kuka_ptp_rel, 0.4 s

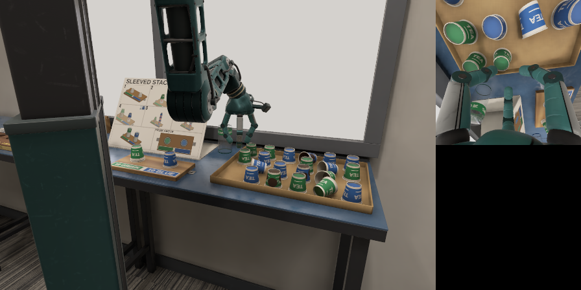R joints -56 4 105 -29 -81 -135, 325 276 84, -1 0 -100, -99 -14 1, 46, tips 0 -31 153, 27 16 153, -27 16 153. Torso joints 745. Base. Camera -27 -532 356, 31 90 -31, 94 -33 -1

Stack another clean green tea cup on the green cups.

PTP_REL {A1 2.45, A2 1.31, A3 -3.03, A4 0.36, A5 2.07, A6 -0.17}
GRIP(46.3)
